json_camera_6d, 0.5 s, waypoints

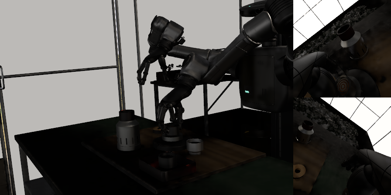R 38 -75 1381, 6 99 16, -93 11 -35, 104, tips 9 -10 133, 25 112 135, 7 113 135, -11 113 131. L 86 103 1090, 6 99 15, 80 -14 59, 42, tips 14 -20 134, 26 -78 136, 7 -79 135, -11 -47 60. Camera 351, -6 -99 -16
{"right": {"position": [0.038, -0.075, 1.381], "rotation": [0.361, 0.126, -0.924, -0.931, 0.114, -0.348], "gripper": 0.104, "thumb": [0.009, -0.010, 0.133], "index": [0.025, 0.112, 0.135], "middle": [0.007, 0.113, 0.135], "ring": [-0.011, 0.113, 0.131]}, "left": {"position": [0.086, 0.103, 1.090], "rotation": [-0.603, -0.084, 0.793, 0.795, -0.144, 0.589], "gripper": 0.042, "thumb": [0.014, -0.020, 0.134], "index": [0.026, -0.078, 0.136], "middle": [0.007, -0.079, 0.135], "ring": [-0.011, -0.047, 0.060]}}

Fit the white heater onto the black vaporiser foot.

{"right": {"position": [0.037, -0.075, 1.382], "rotation": [0.361, 0.126, -0.924, -0.931, 0.114, -0.348], "gripper": 0.104, "thumb": [0.009, -0.010, 0.133], "index": [0.025, 0.112, 0.135], "middle": [0.007, 0.113, 0.135], "ring": [-0.011, 0.113, 0.131]}, "left": {"position": [0.087, 0.115, 1.091], "rotation": [-0.599, -0.087, 0.796, 0.799, -0.143, 0.585], "gripper": 0.027, "thumb": [0.017, -0.060, 0.121], "index": [0.023, -0.056, 0.129], "middle": [0.006, -0.058, 0.128], "ring": [-0.011, -0.047, 0.060]}}
